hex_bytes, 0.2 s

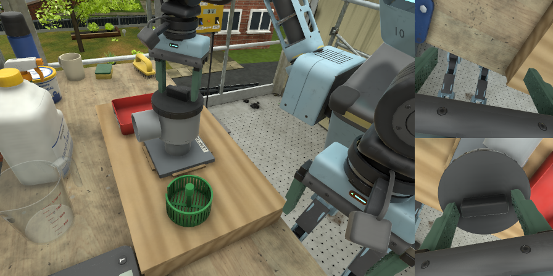R -42 271 476, -1 100 0, -95 -1 33, 67. L 187 296 161, 0 100 0, -64 0 77, 110. Base. Camera 530, 5 65 76, 100 -8 0

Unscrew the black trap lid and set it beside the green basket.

8037FF7FC7FD7FF91F63F800800800800800800000800800800
